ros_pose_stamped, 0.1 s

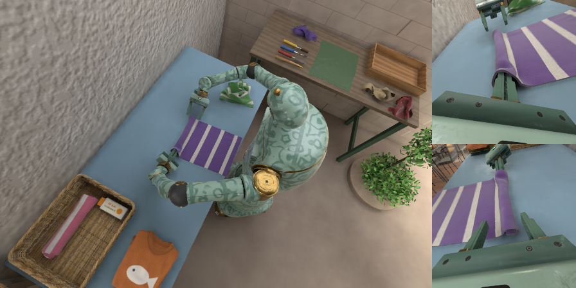R 525 -129 56, 0 86 -50, 100 2 4, 70. L 530 124 31, 0 -91 -41, -86 21 -47, 3. Base. Camera 268 528 1148, 5 -44 -90, -93 -36 12
right_pose: {position: {x: 0.5247, y: -0.1291, z: 0.0559}, orientation: {x: -0.599, y: -0.627, z: -0.359, w: 0.345}}
right_gripper: {position: 0.0704}
left_pose: {position: {x: 0.5303, y: 0.1242, z: 0.0306}, orientation: {x: 0.416, y: -0.730, z: 0.471, w: 0.268}}
left_gripper: {position: 0.0032}
base: {forward: 0.0000, left: 0.0000, turn_left: 0.000}

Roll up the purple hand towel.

right_pose: {position: {x: 0.5252, y: -0.1293, z: 0.0547}, orientation: {x: -0.599, y: -0.627, z: -0.359, w: 0.345}}
right_gripper: {position: 0.0664}
left_pose: {position: {x: 0.5302, y: 0.1243, z: 0.0304}, orientation: {x: 0.416, y: -0.730, z: 0.470, w: 0.268}}
left_gripper: {position: 0.0009}
base: {forward: 0.0002, left: -0.0001, turn_left: 0.000}
